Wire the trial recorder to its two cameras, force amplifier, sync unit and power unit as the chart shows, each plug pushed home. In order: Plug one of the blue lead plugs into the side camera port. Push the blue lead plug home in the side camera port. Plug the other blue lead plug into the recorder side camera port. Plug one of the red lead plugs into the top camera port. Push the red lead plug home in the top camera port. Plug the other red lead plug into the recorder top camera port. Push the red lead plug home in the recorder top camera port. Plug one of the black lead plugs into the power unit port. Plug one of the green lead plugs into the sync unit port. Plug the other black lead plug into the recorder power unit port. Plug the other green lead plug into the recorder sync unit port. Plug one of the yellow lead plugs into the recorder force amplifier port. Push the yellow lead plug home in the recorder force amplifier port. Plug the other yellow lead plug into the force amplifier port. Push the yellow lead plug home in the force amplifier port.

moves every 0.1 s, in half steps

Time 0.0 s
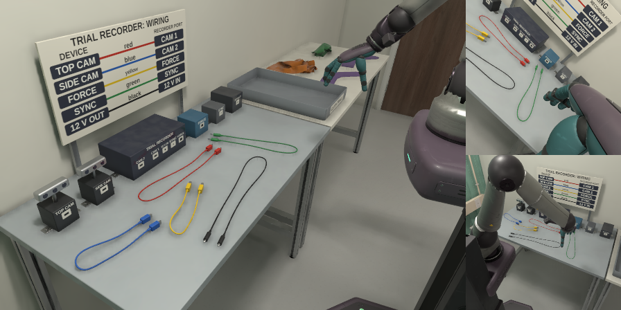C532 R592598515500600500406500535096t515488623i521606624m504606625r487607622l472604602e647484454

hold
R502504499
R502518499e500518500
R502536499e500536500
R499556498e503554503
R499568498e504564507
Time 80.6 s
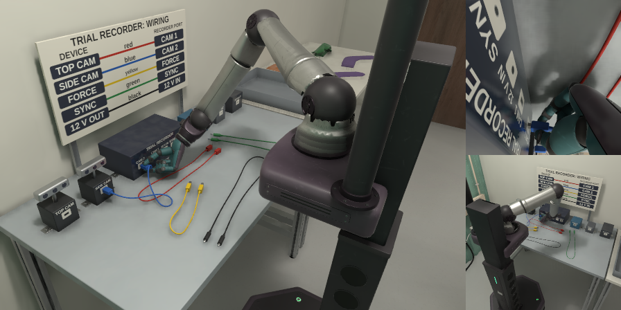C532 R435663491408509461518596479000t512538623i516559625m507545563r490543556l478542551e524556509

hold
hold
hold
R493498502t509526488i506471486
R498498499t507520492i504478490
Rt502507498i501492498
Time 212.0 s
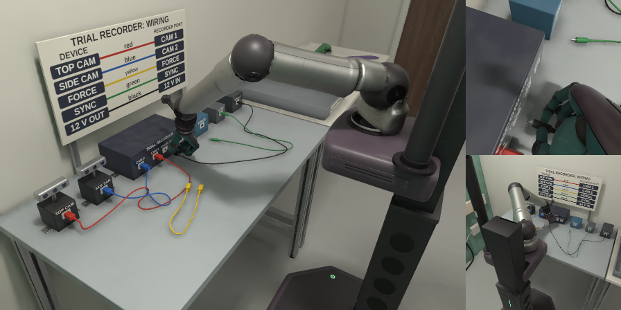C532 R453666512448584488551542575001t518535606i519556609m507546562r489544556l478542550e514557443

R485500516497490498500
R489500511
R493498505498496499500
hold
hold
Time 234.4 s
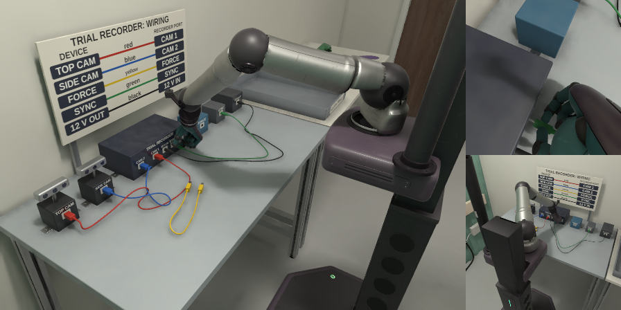C532 R455666524451585483547543577000t518535606i519556609m507545563r490543555l478542551e512557454

R486494512
R486494512
R483494512
R482494514
R480494512
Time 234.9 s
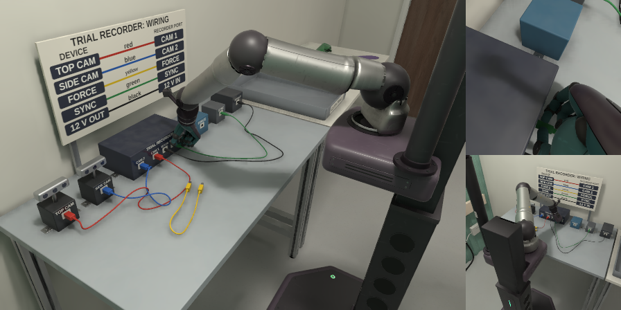C532 R453666525451585483547542577000t517535606i519556608m507545563r490543555l478542551e512558455

hold
Rt503517490i504483488
hold
R488494509
R488494509
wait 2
R493496505
R498496503
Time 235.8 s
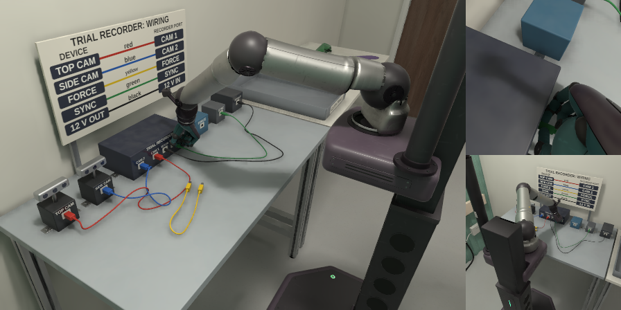C532 R453666526451585483548543577000t515535606i518556609m507545563r490543555l478542551e512559456

R502496501
R503498500
R503498500
R504498498t503513493i503486491
Rt501505498i501495498
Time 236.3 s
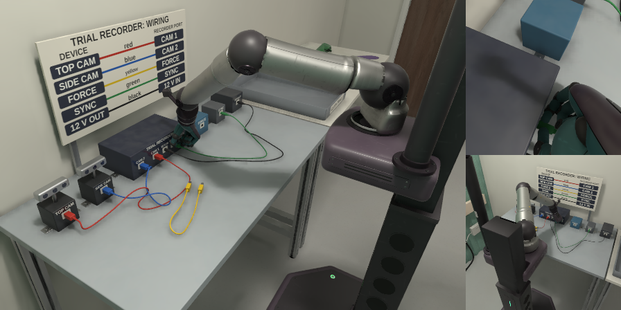C532 R453666525450585483547542577000t516535606i518556609m507545563r490543555l478542551e512558455

Rt499499500i500501500
R503498500t499496501i499503500
Rt499495501i499505499
Rt500492499i498512499m500499505r500498504l500498503
Rt501493501i499511499m500499506l501497505
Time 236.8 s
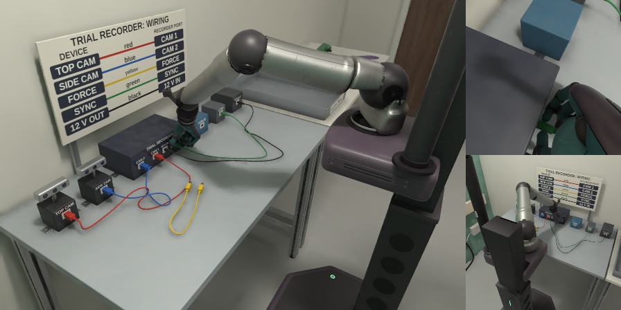C532 R453666525450585483547543577008t515530607i518562608m507545564r490543556l478542551e512558455

Rt502497500i499506500m500500506r500498507l501498506
R504494501m500500506r500499504
R510480503m500499505l500500504
R519462505i500499500m500499504r500500502l500499502
R537438498r500500502l500500502
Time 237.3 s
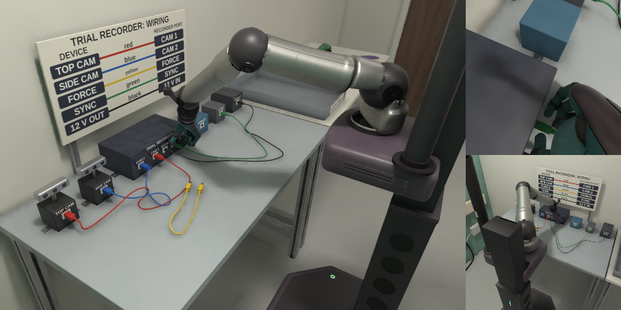C532 R454664525451585483547542577014t517526607i517568608m507543573r490540563l478539558e513556455

R549420490r500500502
R559416480r500500502
R559424473r500500502
R546448477
hold
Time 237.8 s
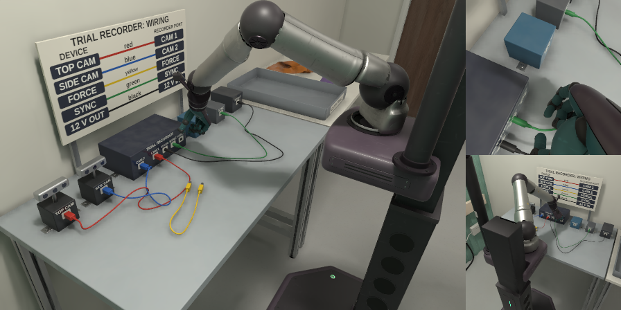C532 R464650522450585483547543577013t517527607i517567608m507543574r490540566l478540559e519540450

hold
hold
hold
hold
Rt500498504i499504506
Rt501488513i498515514
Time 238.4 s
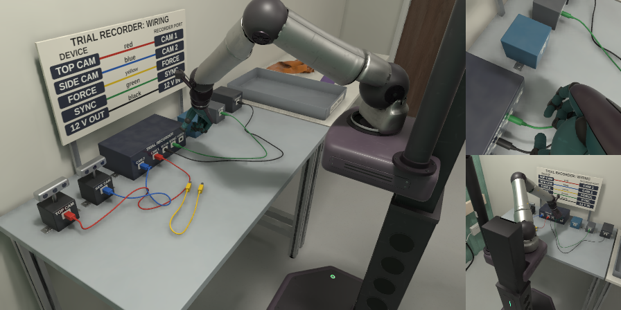C532 R465649521451585483547542577014t517526607i517568609m507543574r490540566l478540559e519539450

Rt500475517i498529516
Rt499467513i499532509
Rt500473505
Rt498486499i501510498
Rt498494498
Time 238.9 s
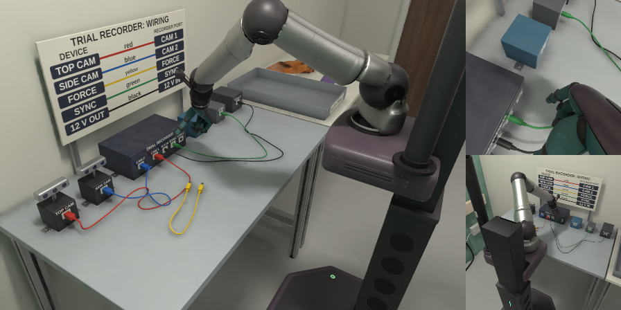C532 R465649521451585483547542577068t517491624i515605624m507543574r490540566l478540559e519539450

Rt498497499
hold
hold
R521498489504510501500t500516501i500490500
R541500476510522500500i500488500
R565500459517538498500t500514501
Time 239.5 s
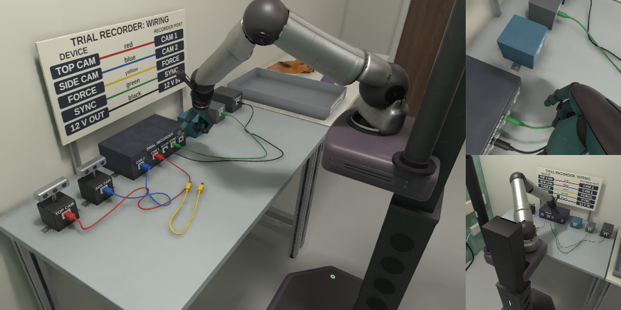C532 R467649520450585487550541576054t515500625i515593626m507543574r490540566l478540559e520539447

R581502449522550497500t500511500i500490500
R590502443525560494500t500509500i500492500
R596502443528566494500t500507500
R598502442527570491500i500497500e540606348
R598502442530572488500t500504500i500495500e545612365
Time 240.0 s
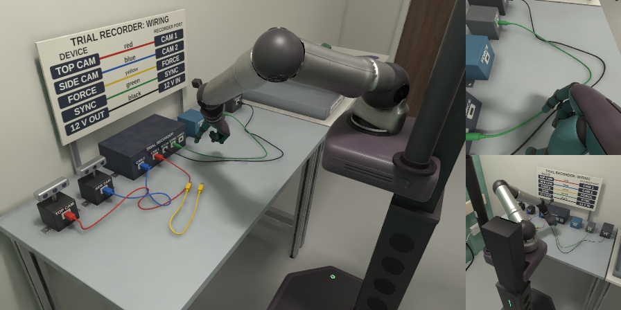C532 R484650511454587519577528557036t515511624i516582625m507543574r490540566l478540559e525551418

R597502441528572487500
R596502443526572483500t500503500
R592504445523570480500t500502500i500497500
R588506449520568478500t500509499i500490499m500500498r500500498l500500499
R579506455516564480500t500502500i500497500m499500500r499500500l500499500
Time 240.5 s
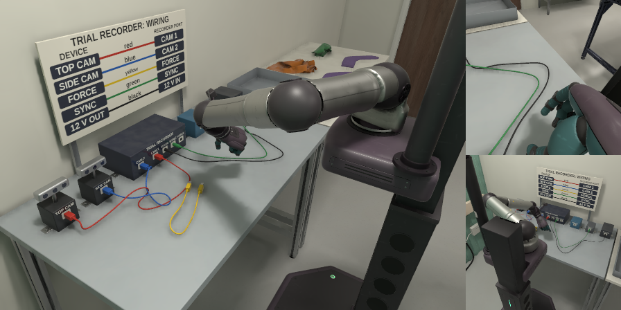C532 R501650502477585548597513522030t515515624i516577625m507543574r490540566l478540559e531568402

R569504460513558480500t500499500i500502500
R560504466510548485500t500496500m500500502r500500501
R552504472505538487500t500498500
R538502481505524491500l501500500
hold
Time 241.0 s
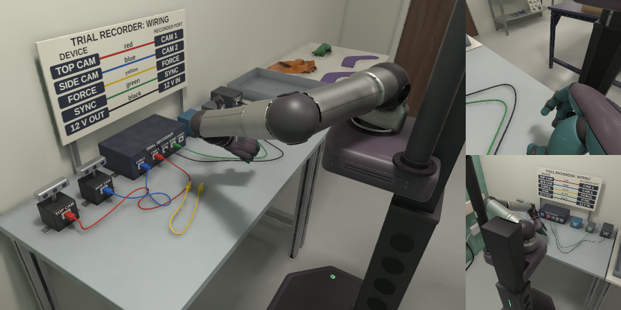C532 R515651495506581558599501488029t515516624i516577625m506543575r490540566l478539559e531573402

hold
hold
hold
hold
hold
B502503500
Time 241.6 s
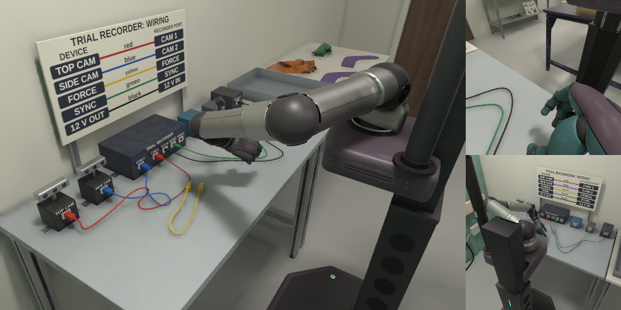C532 R516651494508581558599500486029t515516624i516577625m506543575r490540566l479539559e531574402

B506512500
B512525500
B518537500
B524547500
B527554500
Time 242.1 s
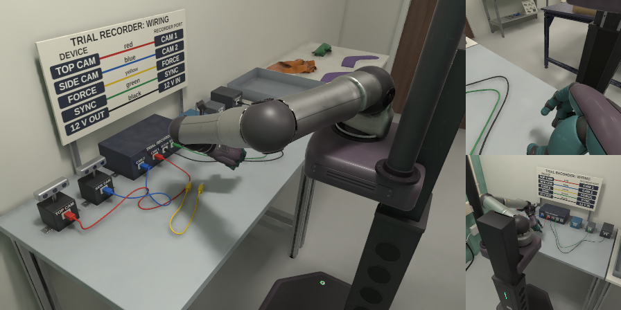C532 R501651485508581558599500486029t515516624i516577625m506543575r490540566l479539559e518574394

B529558500
B528558500
B527554500
B524548500
B520539500
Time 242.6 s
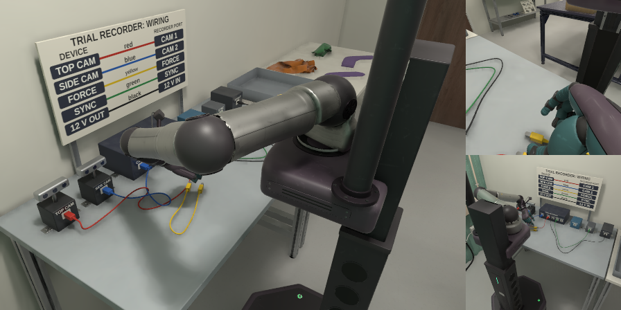C532 R474651468508581558599500486029t515516624i516577625m506543575r490540566l479539559e491574377

B514528500
B507514500
hold
hold
hold
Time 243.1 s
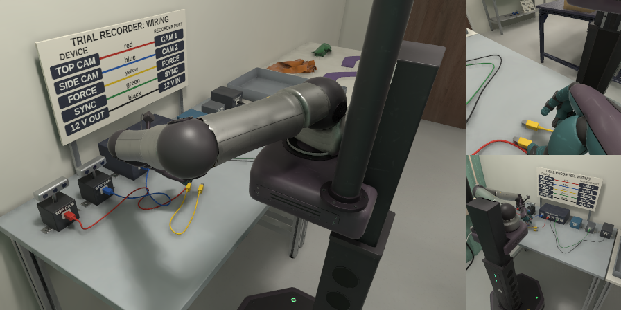C532 R470651465508581558599500486029t515516624i516577625m506543575r490540566l479539559e484574373

hold
hold
hold
hold
R504514508t500507500i499494500
R505528517500500503500t500512500i499489500
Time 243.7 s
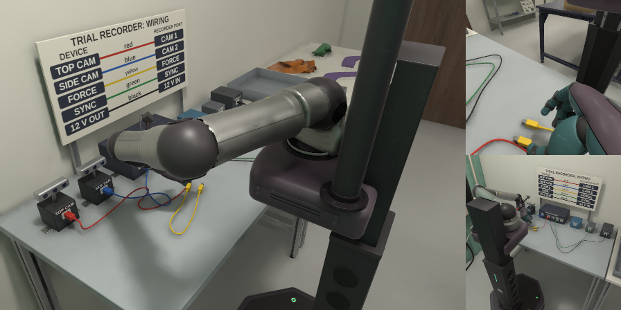C532 R469652465508581558599500486028t515517624i515576625m506543575r490540566l479539559e484574373

R506542525t500512500i500489500
R506548528501500506500t500502500i500497500m500500499
R507550526501500506500t500508498i501492498m500500498r500500498l500501499
R507550526501500506500t500500499i500498500m499500500r500500501l500501500
R507550521501500506500t501507498i501492498m500500499r500500499l500500499
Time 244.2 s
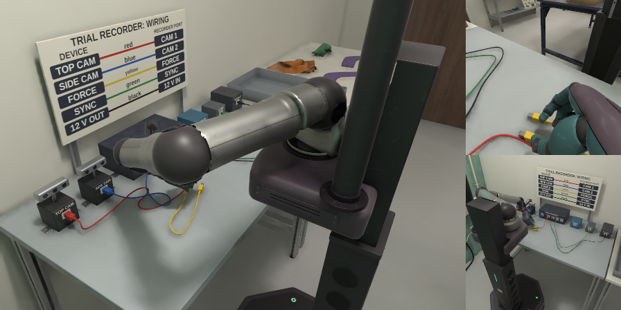C532 R470661470506581559599503486009t515530623i516564624m506543573r490540565l479539559e481579376

R507552521501500506500t501511497i502488497m500500497r500500497l500500497
R505548517t500498501i499500500m500500501r500500501l500500501
R504544511t500502500i500497500m500500499r500500499l501500500
R503530505t500495502i499505502m500500502r500500502l500500502
Rt500505499i500496499m500500499r500500499l500500499
